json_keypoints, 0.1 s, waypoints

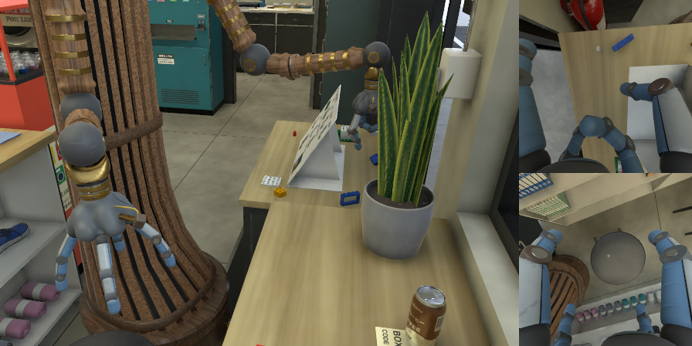R 444 -500 898, 12 0 -99, -70 -71 -8, 195, tips 0 -110 179, 109 0 179, 0 109 179, -109 0 179. L 696 379 934, 6 -4 -100, -48 -88 0, 80, tips 0 50 179, 140 0 161, 0 -50 179, 26 0 113. Base. Camera 1064 -957 1487, -46 77 -45, 86 52 0
{"right": {"points": [430.4, -499.8, 1017.6, 519.5, -423.4, 907.1, 369.1, -576.6, 889.7], "thumb": [0.0, -109.6, 178.9], "index": [109.4, 0.0, 179.0], "middle": [0.0, 109.4, 179.0], "ring": [-109.4, 0.0, 179.0]}, "left": {"points": [688.2, 383.0, 1053.6, 672.0, 334.8, 934.0, 719.7, 422.3, 933.8], "thumb": [0.0, 49.5, 178.6], "index": [140.3, 0.0, 160.5], "middle": [0.4, -49.6, 178.9], "ring": [25.6, 0.0, 113.4]}, "base": [0.0, 0.0, 0.000]}

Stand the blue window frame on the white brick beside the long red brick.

{"right": {"points": [430.1, -499.3, 1017.9, 519.4, -422.8, 907.6, 369.1, -576.0, 889.9]}, "left": {"points": [688.9, 338.7, 1031.8, 668.4, 292.3, 912.2, 723.5, 375.0, 911.9], "thumb": [0.0, 49.8, 178.7], "index": [140.6, 0.0, 160.6], "middle": [0.3, -49.5, 179.0], "ring": [25.6, 0.0, 113.3]}, "base": [-0.1, -0.2, 0.001]}
